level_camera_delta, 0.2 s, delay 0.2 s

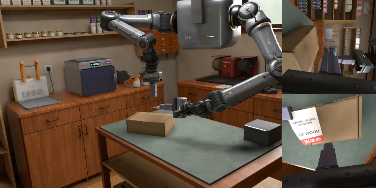R 49 333 1416, 3 100 -5, -89 5 45, 0. L 83 366 1289, -80 6 60, 6 -98 18, 0. Base. Camera 1359, -2 22 97, 100 7 0

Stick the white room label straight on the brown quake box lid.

R500500500500500500500 L453529524491498505500 B500500500
